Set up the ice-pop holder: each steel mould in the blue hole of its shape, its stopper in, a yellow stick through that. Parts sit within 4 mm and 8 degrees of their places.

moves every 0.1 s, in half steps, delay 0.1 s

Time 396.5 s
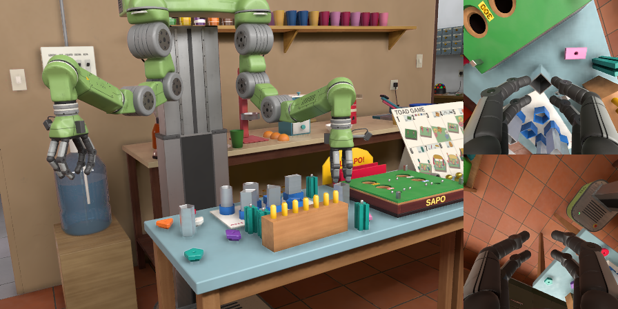C512 R391561510500600500548500588034t519475646i518525646m482525646r482475646e421521578 L577584553500600500487500401032t518524646i518476646m482476646r482524646e537536617

hold
R500498503
hold
L502506501500502500500
L502522501
L502532501500502500500t500495500i500504500m500504500r500495500
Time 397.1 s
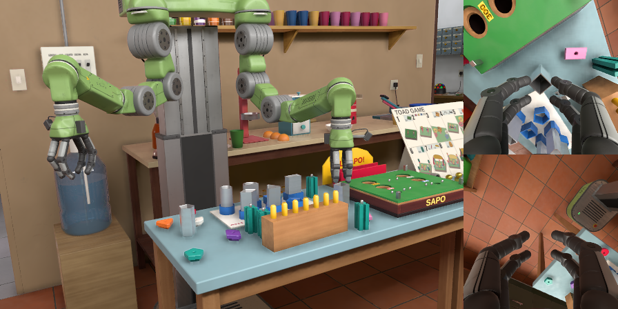C512 R392561510500600500548500588034t519475646i518525646m482525646r482475646e421521578 L577585553501600500486500401032t518524646i518476646m482476646r482524646e537537617

L502534501t500489500i500510500m500510500r500489500
L502528501t500489500i500511500m500511500r500489500
L500514503t500495500i500509500m500509500r500495500
L500504503i500504500m500501500r500496500
Lt500497499i500503499m500503499r500495498
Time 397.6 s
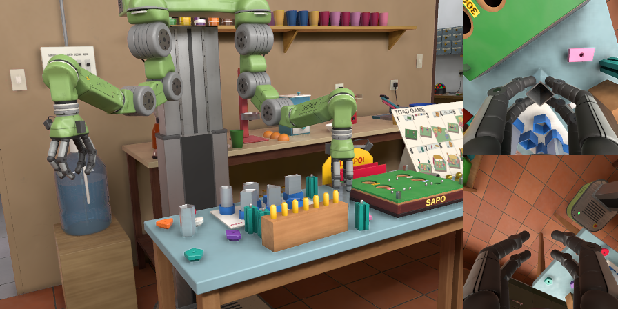C512 R392561510500600500548500588034t519475646i518525646m482525646r482475646e421521578 L578592552500600500485500401014t518514647i518485647m482485647r482515647e537539617

Lt500492497i500507497m500507497r500490496
Lt500490496i500511495m500512495r500486494
hold
hold
Lr500489496
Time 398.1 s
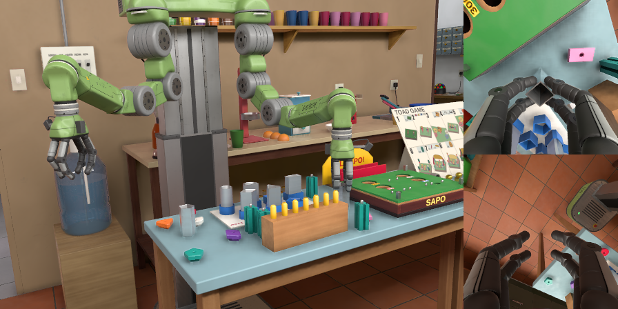C512 R392561510500600500548500588034t519475646i518525646m482525646r482475646e421521578 L578592552500600500485500401011t519512646i518486646m482486646r482513646e537539618

L500498503
L497486503
L497466503500502500500
L485444506500504500500
L461426512500508500500
L436422520500510500500
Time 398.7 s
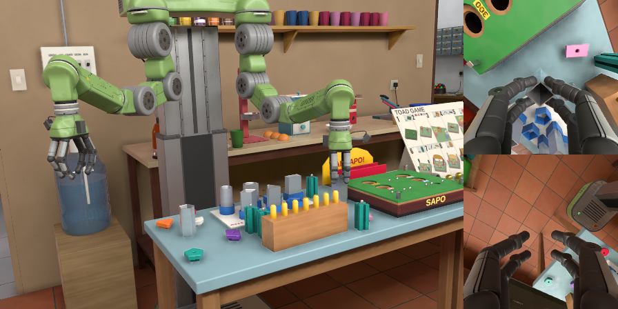C512 R392561510500600500548500588034t519475646i518525646m482525646r482475646e421521578 L574581554501600500482500402011t519512646i518486646m482486646r482513646e535535619

L414434527500510500500
L402452530502508501500
L396464530502510501500
L395474532502510501500
L394480533500510503500
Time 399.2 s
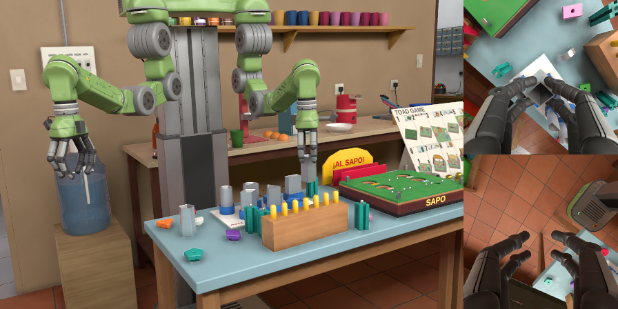C512 R391561510500600500548500588034t519475646i518525646m482525646r482475646e421521578 L548569562502600500473500404011t519512646i518486646m482486646r482513646e525531631

L395498532500510503500
L401526531503510503500
Re500502500 L424550525503508503500e487510541
L456564515500508503500
L481556507
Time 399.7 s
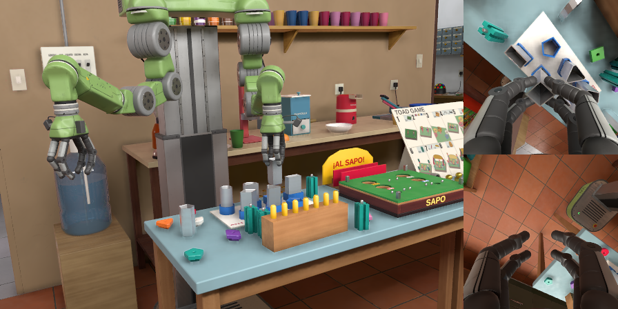C512 R391561510500600500548500588034t519475646i518525646m482525646r482475646e421521578 L526578569501600500465500406011t519512646i518486646m482486646r482513646e520534642

L495532503
L502510501
L500502503500500500500
hold
hold
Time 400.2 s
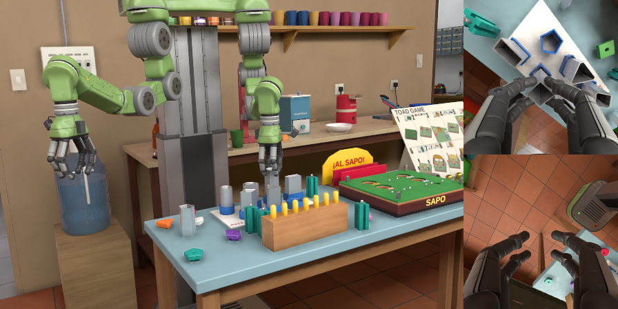C512 R391561510500600500548500588034t519475646i518525646m482525646r482475646e421521578 L526581569501600500465500406011t519512646i518486646m482486646r482513646e520537643

hold
L500508506500502500500
L501516508
L500522506
L500524503
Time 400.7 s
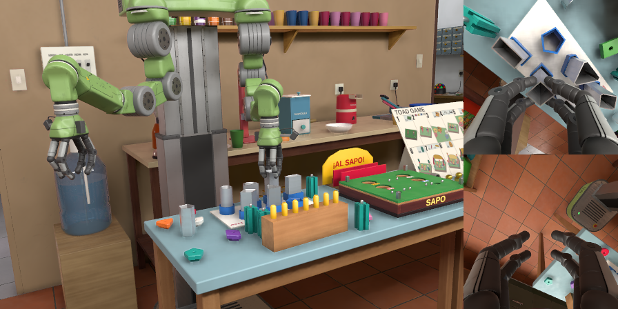C512 R392561510500600500548500588034t519475646i518525646m482525646r482475646e421521578 L526585569501600500464501407011t519512646i518486646m482486646r482513646e520538644

L500528503
L500528503
L500520503
L500512503t500494498i500508497m500508497r500491497
Lt500498499i500503499m500503499r500497499
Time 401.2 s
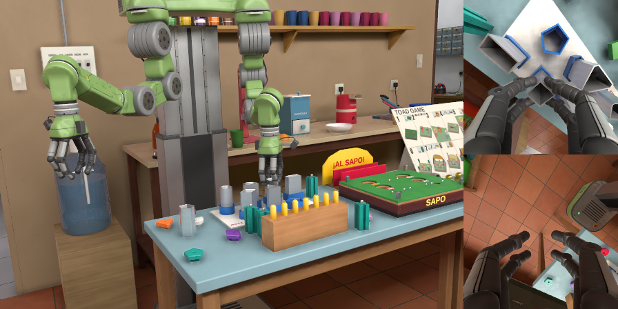C512 R391561510500600500548500588034t519475646i518525646m482525646r482475646e421521578 L526590569501600500464500407011t519512646i518486646m482486645r482513646e520541645

L500502506t500501500i500499500m500499500r500501500
Lt500501500i500499500m500498500r500501500
Lt500502500i500498500m500498500r500502500
Li500498500m500498500
hold
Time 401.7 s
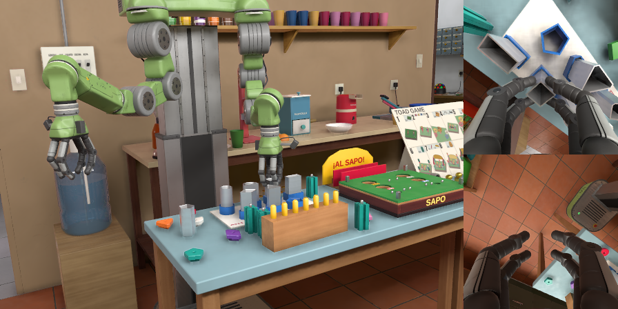C512 R391561510500600500548500588034t519475646i518525646m482525646r482475646e421521578 L526590569501600500464500407015t519515646i518484646m482484646r482516646e520541645

L500498503t500503500i500497500m500497500r500503500
L500482503t499508500i500494500m500494500r500508500
L497464500t499510500i500495501m500495501
L477450484t500506500i500496501r500505500
L456448466i500496501m500497501r500503501
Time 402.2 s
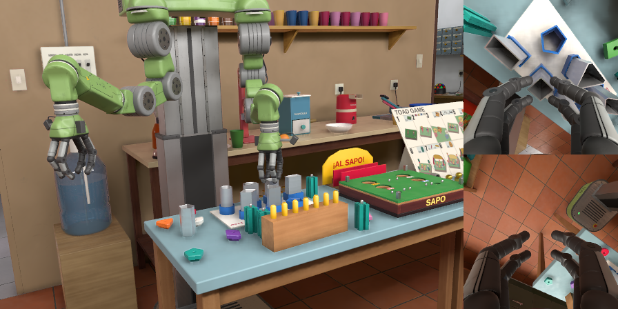C512 R392561511500600500548500588034t519475646i518525646m482525646r482475646e421521578 L522582567501600500464500407030t518524646i518478647m482478646r482523646e520538643

L437466447500498500500t500504500i500493500m500494500r500506500
L426486436m500494500
L422496432499498502500r500504500
L420500433499498502500
L419502435499496502500
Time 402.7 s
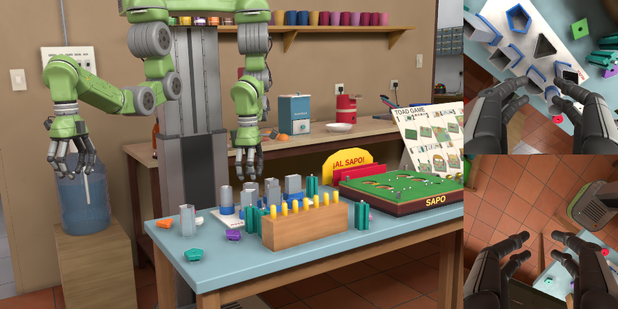C512 R391561510500600500548500588034t519475646i518525646m482525646r482475646e421521578 L504580551501600501465501406041t518528646i518472646m482472647r482528647e516536624

L419502435
L420502433
L422502432499498502500
L422502432
L422502434496496502500
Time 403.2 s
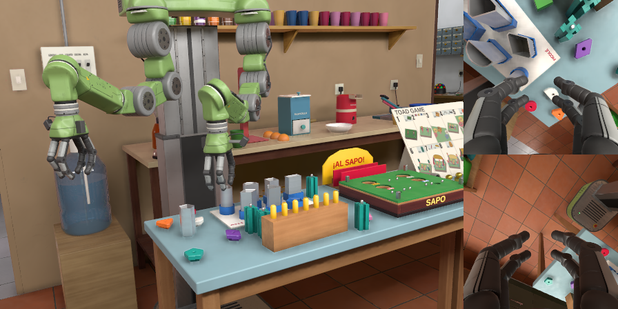C512 R391561510500600500548500588034t519475646i518525646m482525646r482475646e421521578 L482580533501600502467502406041t518528646i518471646m482472647r482528647e506532604

L420502433
L423502436
L437508447497498503500
L454514461
L477514481
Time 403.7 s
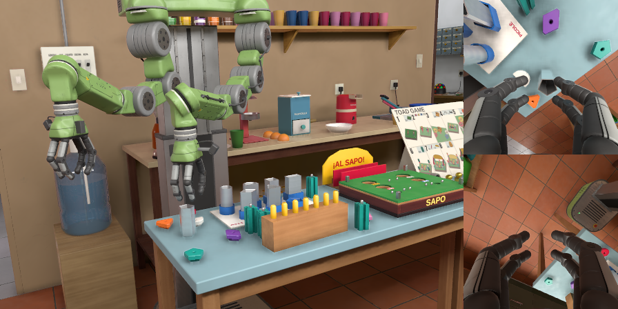C512 R391561510500600500548500588034t519475646i518525646m482525646r482475646e421521578 L462583517501600501469501405041t518528646i518471646m482472647r482528647e494522588

L494510495
hold
hold
L503500503
hold
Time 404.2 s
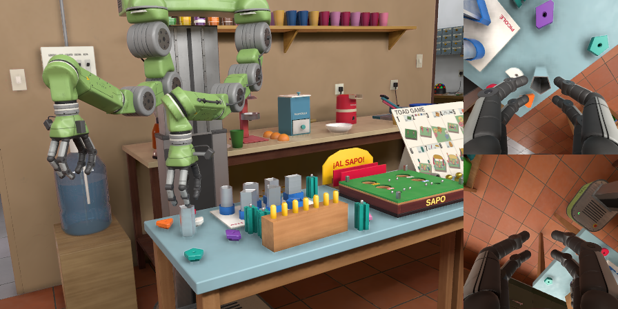C512 R392561510500600500548500588034t519475646i518525646m482525646r482475646e421521578 L462584517500600500470500405041t518528646i518471646m482472647r482528647e494522587

hold
hold
L502512501500498500500
L502526501t500498500i500503500m500503500r500497500
L503534503t500493500i500508500m500508500r500491500
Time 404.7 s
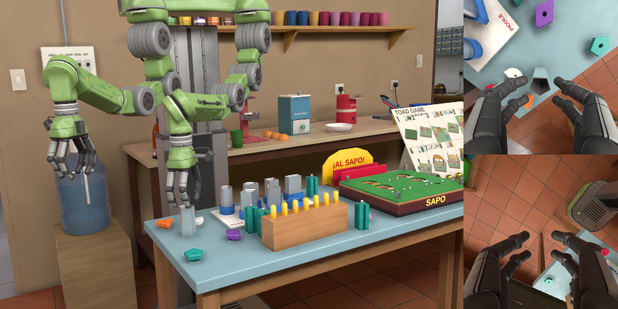C512 R391561510500600500548500588034t519475646i518525646m482525646r482475646e421521578 L462588516500600500470500404039t518527646i518472646m482473647r482527647e494523587

L502532501t500497501i500502500m500502500r500498500
L500518503t500496499i500507498m500507498r500493498
L500506503t500499500i500502500m500502500r500498500
Lt500495500i500504500m500504500r500495500
L502500504t500497501i500503501m500503501
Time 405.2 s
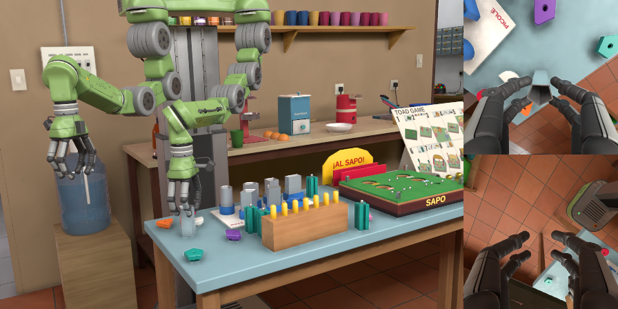C512 R391561510500600500548500588034t519475646i518525646m482525646r482475646e421521578 L462592516500600500470500404028t518522646i518478646m482479646r482521646e493523587

Lt500496500i500504500m500504500r500497500
Lt500499499r500497499
L500496503t500495498i500507497m500507497r500492497
L500492503t500492497i500512496m500511496r500488496
L500478503500498500500m500511496
L503458505500496500500t500492497
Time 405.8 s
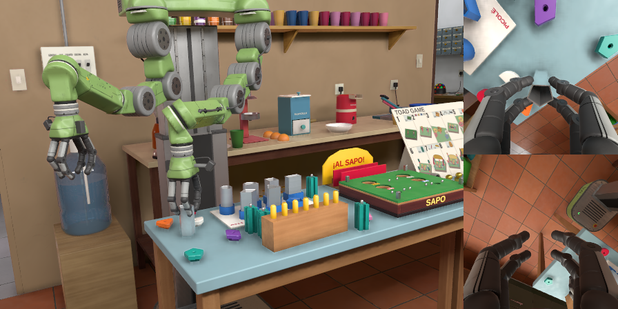C512 R391561510500600500548500588034t519475646i518525646m482525646r482475646e421521578 L462590516500600500471500404022t518519646i518481646m482483645r482516646e494523587

L509430508500494500500t500495499i500507498m500505499r500495499
L521410512500492500500t500495498i500508497r500494498
L539406522500490500500t500494498i500509497m500507498r500493498
L557416532501488498500t500493498i500511497m500508497r500491497
L575440542501488498500t500492497i500511496m500509496r500490496
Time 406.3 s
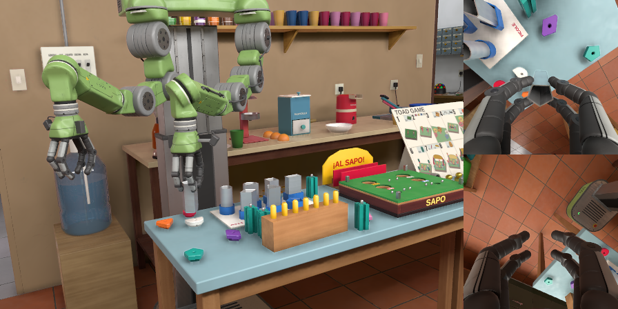C512 R391561510500600500548500588034t519475646i518525646m482525646r482475646e421521578 L468571519500600500478499403022t518519646i518481646m482483646r482517646e498522591

L588462548501488498500
L595482551503490500500m500508497
L597492553503490500500r500491497
L598498554501488498500
L597498553501488498500
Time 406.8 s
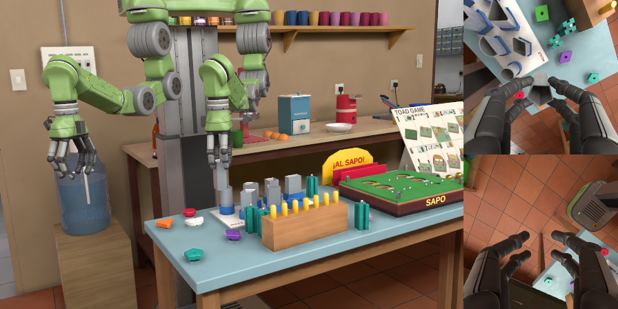C512 R392561510500600500548500588034t519475646i518525646m482525646r482475646e421521578 L495564533500600499489499401022t518519646i518481646m482483645r482516645e511525605

L597498553501490498500
L600498552503490497500
L600498552503488497500
L597500553503488500500
L597506553503490500500
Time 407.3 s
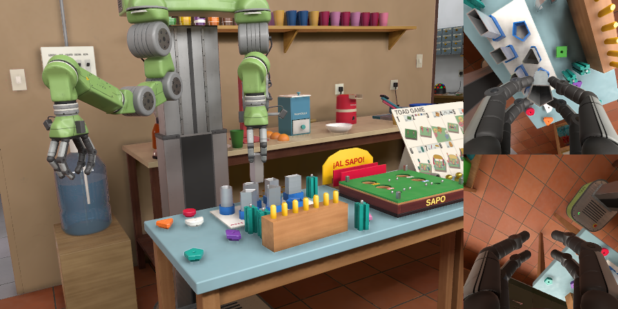C512 R391561510500600500548500588034t519475646i518525646m482525646r482475646e421521578 L521563546500600500500500400022t518519646i518481646m482483645r482516645e520526619

L595518551501490498500
L586540546501488498500
L572560539501488498500
L548568527501490498500
L522562514500494497500
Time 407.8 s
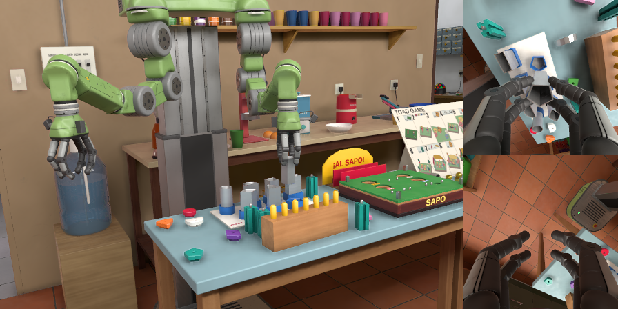C512 R392561510500600500548500588034t519475646i518525646m482525646r482475646e421521578 L541573555500600500509500400022t518519646i518481646m482483645r482516645e524534628

L508542506
L502518504500498500500
L500504503t500494498i500510497m500506499r500494498
Lt500495498i500508497m500504499r500496498
hold
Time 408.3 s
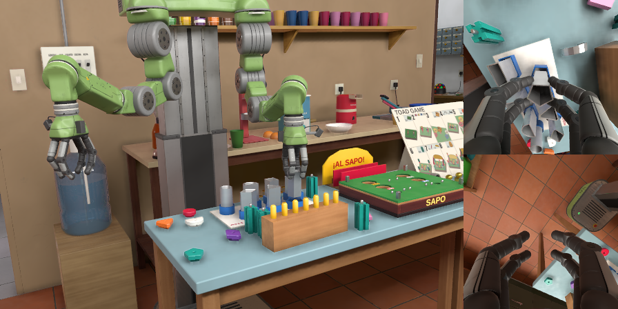C512 R391561510500600500548500588034t519475646i518525646m482525646r482475646e421521578 L542581556500600500512500401022t519519646i518481646m482483646r482516646e524537629

hold
L500508503498498499500r500495499
L500518503498496499500
L500522503
L502524501
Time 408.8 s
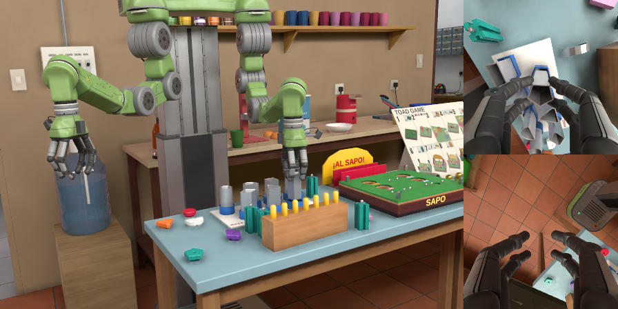C512 R391561510500600500548500588034t519475646i518525646m482525646r482475646e421521578 L542584556501600500513500401022t519519646i518481646m482483646r482517646e524539629

L502528501
L500528503t500494498i500509497m500506498r500493498
L500522503t500493498i500511496m500507498r500492497
L500512503500500500500t500494498i500509497m500506498r500493498
Lt500498499i500503499m500502499r500498499
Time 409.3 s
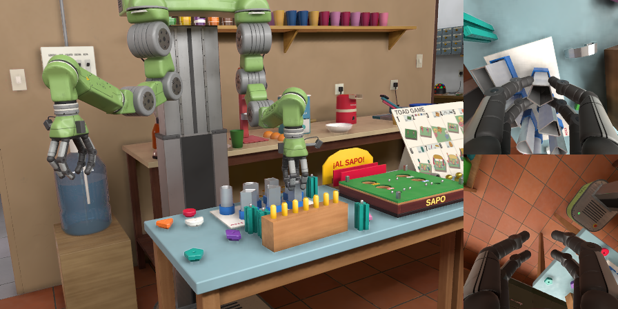C512 R392561510500600500548500588034t519475646i518525646m482525646r482475646e421521578 L543590556501600500513500401022t519519646i518481645m482483646r482516646e524541630

Lt500501500i500499500m500499500r500501500
Lt500502500i500498500m500498500r500502500
Lr500502500
hold
L502500504
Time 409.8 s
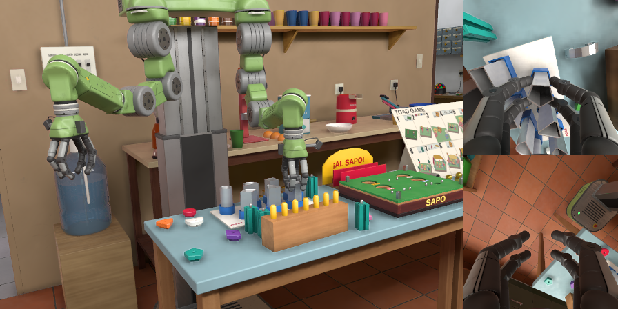C512 R391561510500600500548500588034t519475646i518525646m482525646r482475646e421521578 L542591556501600500513500401026t519521646i518479646m482481646r482519646e524541630

R499498504 L502496504t500503500i500497500m500497500r500503500
R484498510 L500480503t500506501i500494501m500493501r500508501
R469498516 L496464499500498500500m500492501
R462498518 L481452482500492500500
R463498516 L464448462500486500500r500503500
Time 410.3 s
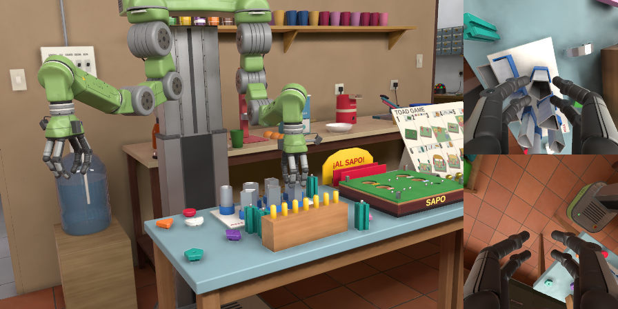C512 R386561513500600500548500588034t519475646i518525646m482525646r482475646e419520578 L541584555501600500516500401037t519527647i518474646m482474646r482526647e524539628

R478498510 L447464445500482500500i500499500
L434484432500480500500m500499500
L431498427499480502500
L431500427499480502500
R500498503 L431502429499480502500
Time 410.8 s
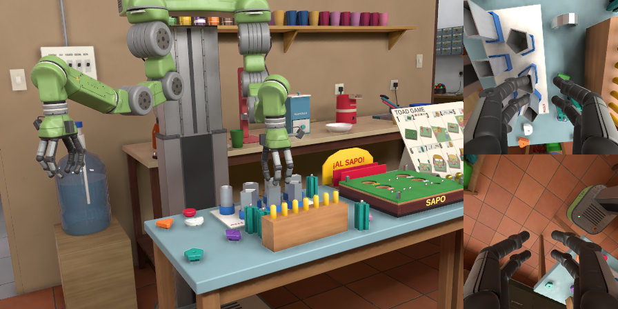C512 R383561514500600500548500588034t519475646i518525646m482525646r482475646e419520579 L523580537501600501533501406038t519527647i518473647m482473647r482527646e521535611

L430502428499480502500
L430502428499480502500
L431504427497480500500
L433512428497480500500
L434522432496480502500
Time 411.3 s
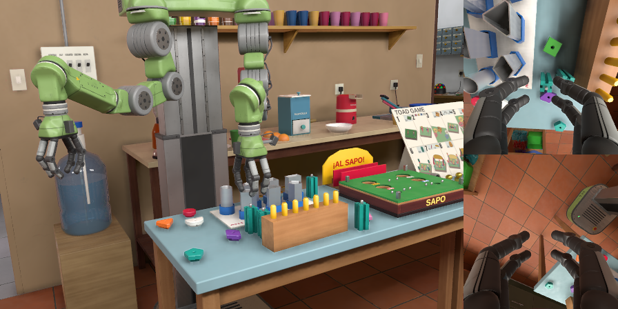C512 R383561514500600500548500588034t519475646i518525646m482525646r482475646e419520579 L502582515501600502552501415038t519527647i518473647m482473647r482527646e513530592

L444544440496480502500
L455562451497482500500
L472566471496484502500
L487560487496486502500
L498540499
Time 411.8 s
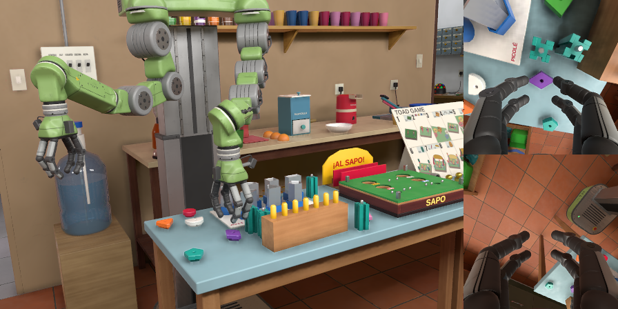C512 R383561514500600500548500588034t519475646i518525646m482525646r482475646e419520579 L493597506501600501564500423038t519527647i518473647m482473647r482527646e507523580

R502498504 L502518501
L503506503
L502502504499500502500
hold
L500498503
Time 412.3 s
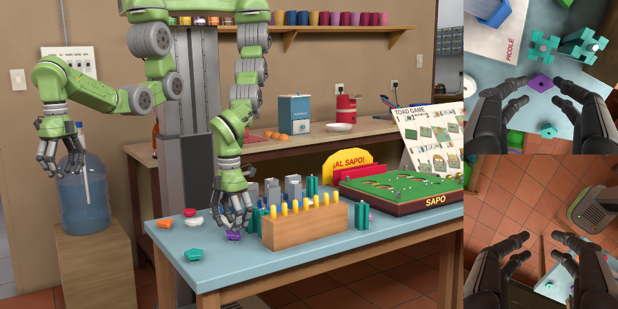C512 R383561514500600500548500588034t519475646i518525646m482525646r482475646e419520579 L493599505500600500564500423038t519527647i518473647m482473647r482527646e507524580

hold
hold
hold
R502496504 L502496504
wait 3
L503512503
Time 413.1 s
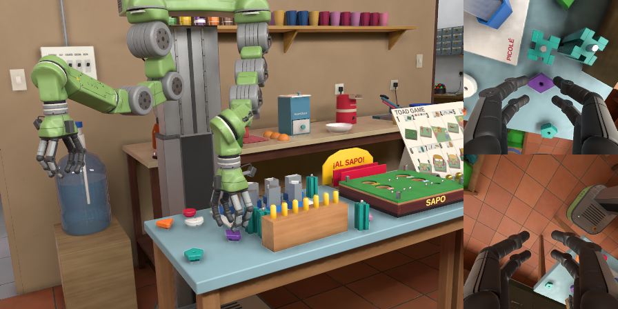C512 R383561514500600500548500588034t519475646i518525646m482525646r482475646e419520579 L493599506500600500564500423038t519527647i518473647m482473647r482527646e507524581

L503524503t500497500i500503500m500503500r500498500
L503530503t500491500i500508500m500508500r500492500
L503528503t500488500i500512500m500512500r500488500
L502518504t500488500i500512500m500512500r500488500
L500506503t500494500i500510500m500510500r500489500
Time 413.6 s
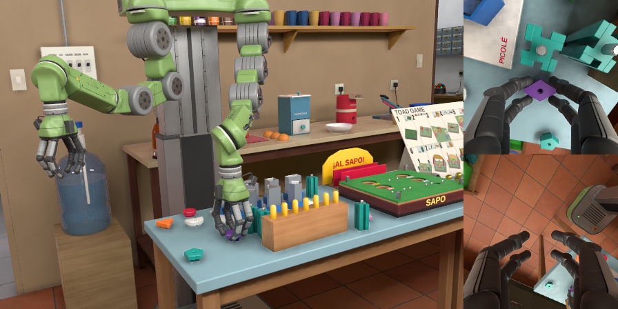C512 R383561514500600500548500588034t519475646i518525646m482525646r482475646e419520579 L494606505500600501564500423020t519517647i518482647m482481647r482518647e507523579

Lt500498499i500503499m500503499r500498499
Lt500494497i500509496m500509496r500492496
Lt500489495i500515493m500515493r500486493
Lt500488495i500516493m500516493r500484493
hold
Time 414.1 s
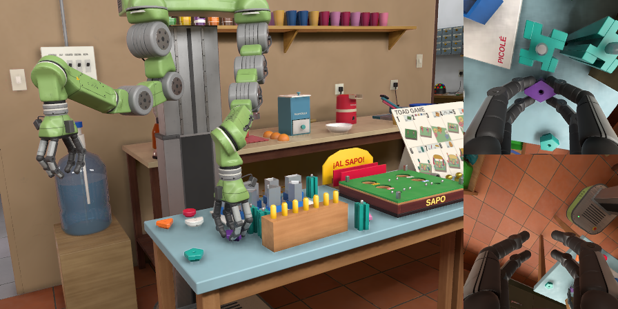C512 R383561514500600500548500588034t519475646i518525646m482525646r482475646e419520579 L493606505500600500564500423015t519515646i518484646m482484646r482516646e507522578

L502494504t499491496i500513495m500513495r500487495
L502478504t499492497i500511496m500511496r500489496
L502462504500498500500t499493498i500509497m500509497r500491497
L499452504500492500500
L500446506500484500500t500492497i500510496m500511496r500490496
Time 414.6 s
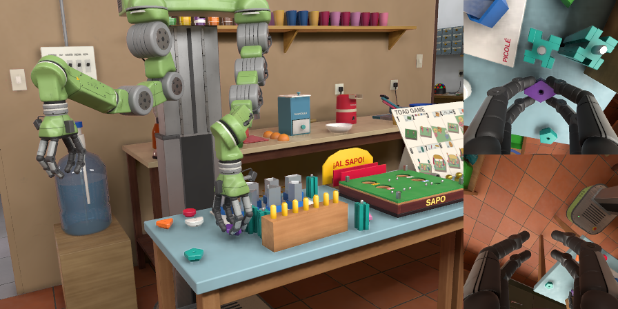C512 R383561514500600500548500588034t519475646i518525646m482525646r482475646e419520579 L493598506500600500567500426016t519516647i518484646m482483646r482517646e508524581

L504448508500474500500t500491496i500512495m500512495r500488495
L504454514500466500500t500489496i500514495m500514495r500486495
L506458521500464500500t499489495i500515494m500515494
L509462526500464500500
L511466533503464500500t499490496
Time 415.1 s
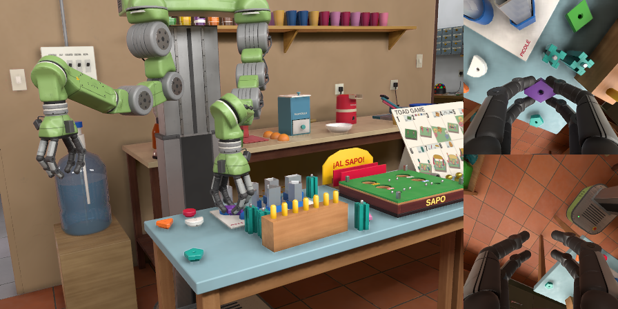C512 R383561514500600500548500588034t519475646i518525646m482525646r482475646e419520579 L495587509500600499585500448015t519515646i518484646m482484646r482516646e509528586

L512472536503464500500
L513476537500464500500
L513482540500466500500
L514486543502466501500
L515488544503464500500
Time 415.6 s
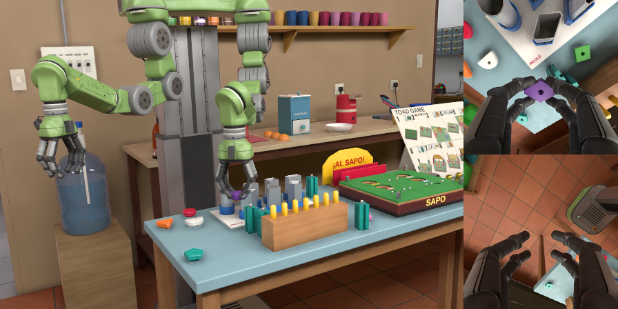C512 R383561514500600500548500588034t519475646i518525646m482525646r482475646e419520579 L499581520499600500598501483015t519515646i518484646m482484646r482516646e511533594

L515490544501464498500
L514492546500464500500
L514492546502464501500
L515492544503464500500
L515492544501464498500
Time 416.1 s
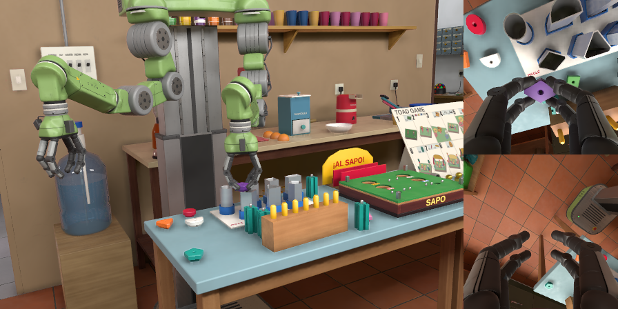C512 R383561514500600500548500588034t519475646i518525646m482525646r482475646e419520579 L503579532500600500599500517015t519515646i518484646m482484646r482516646e514538604

L515494544500464500500
L514500543502466501500
Re498502499 L512506536502468501500e506504531
L506510521501480498500t499492497i500512496m500512496r500489496
L502510510t499493498i500510497m500510497r500491497
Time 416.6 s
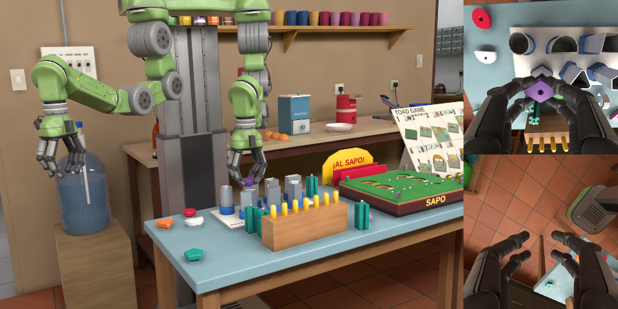C512 R383560514500600500548500588034t519475646i518525646m482525646r482475646e419520579 L506580540500600500591500541015t519515646i518484646m482484646r482516646e515541613

hold
hold
Lt500493497i500510496
hold
L500500503t500491496i500513495m500513495r500488496
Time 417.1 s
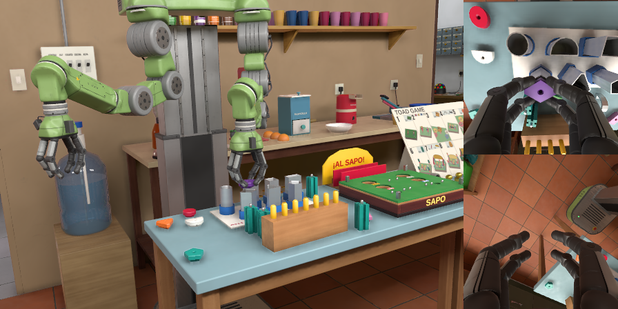C512 R383561514500600500548500588034t519475646i518525646m482525646r482475646e419520579 L506581540500600501591500541016t519515646i518484646m482483646r482516646e515541613

L500508503t499486494i500520491m500520491r500481492
L502514501499502502500t499485493i500521490m500521490r500480491e500518497
L502516501e498518499
L500518503m500520491e500510503
L500518503
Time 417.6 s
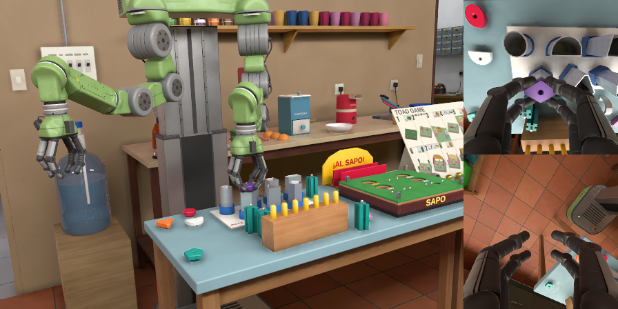C512 R383560514500600500548500588034t519475646i518525646m482525646r482475646e419521578 L506584540500600500592500540014t519514646i518485645m482484645r482516645e516544613

L502522504t499485493i500521491m500521491r500479491
L502524504t499483492i500524489m500524489r500476489
L502522504t499481491i500527487m500527487r500473487
L500522506t499480490i500528485m500528486r500472486
L500520506t499485493i500522490m500522490r500478490
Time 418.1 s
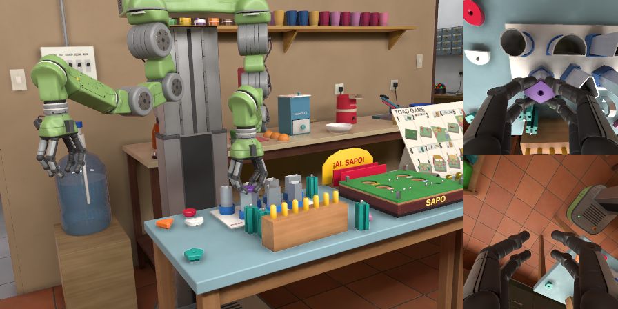C512 R383560514500600500548500588034t519475646i518525646m482525646r482475646e418521578 L505586539500600499591501540012t519513645i518486645m482485645r482515645e516545613

L502510504t500495499i500508498m500508498r500492498
L500500506t500501500i500499500m500499500r500501500
L500500506t500501500i500499500m500499500r500501500
Lt500502500i500499500m500498500r500501500
Lt500502500i500498500m500498500r500502500
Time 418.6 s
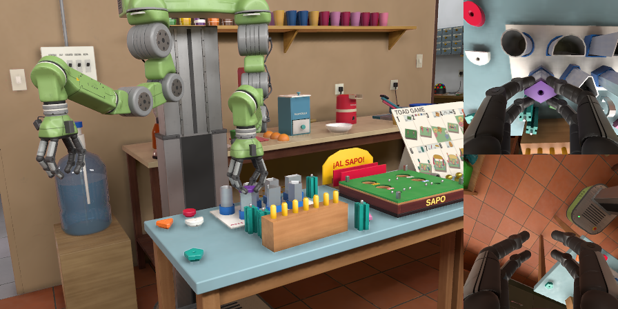C512 R383561514500600500548500588034t519475646i518525646m482525646r482475646e419521578 L505586540500600500592500540017t520516646i518483645m482483645r482518645e516544613

Li500498500m500498500
L502498504t499502500i500498500m500498500r500502500
L500484503t499510501i500491501m500491501r500509501
L493468499t499507500i500493501m500493501r500506501
L462460492500502500500t499510500i500487501m500487501r500510501
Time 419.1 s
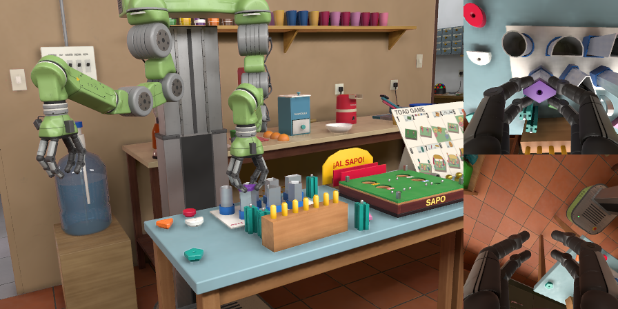C512 R383561514500600500548500588034t519475646i518525646m482525646r482475646e419521578 L505583540500600500591500540031t519524646i518477646m482477646r482523646e515543613

L432464485t500511500i500483500m500482500r500511500
L410482480500504500500t500515500i500476499m500476499r500516500
L401500477t500513500i500477498m500476498r500513500
L403516476t500508500i500482498m500482498
L407530477499502502500i500498500m500498500
